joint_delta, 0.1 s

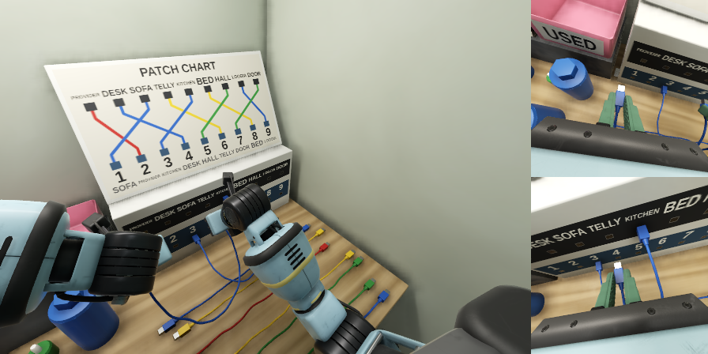R joints 48 -2 -20 101 4 -89 9, 595 -85 158, 65 17 -74, 26 -97 0, 15. L joints 128 17 -123 116 -120 78 -55, 499 110 197, 62 22 -75, 33 -94 -1, 15. Torso joints 481. Base. Head -22 34. Camera 142 -32 602, 77 -31 -56, -37 -93 0

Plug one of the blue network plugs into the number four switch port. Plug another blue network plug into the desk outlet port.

R486500494436500579494485 L501513494502479479480485 B500500500
